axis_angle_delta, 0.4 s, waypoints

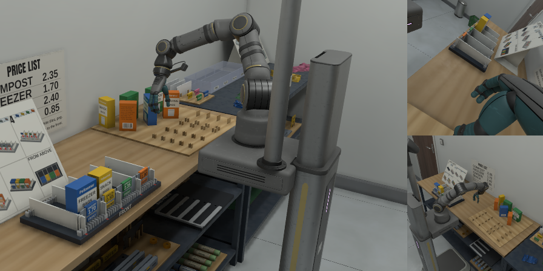R 439 -32 172, -21 -14 -97, 13 98 -17, 51, tips 13 7 105, 18 71 106, 3 71 105. Base. Camera -460 1488 757, 40 -84 -36, -89 -45 6

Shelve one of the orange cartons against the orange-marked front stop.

position: 3.9 -8.7 -0.2; rotation: -0.07 -0.12 -0.99 35.5; gripper: 5.1; thumb: 0.0 -0.1 0.0; index: 0.0 0.0 0.0; middle: 0.0 0.0 0.0
base: 0.0 0.0 0.0
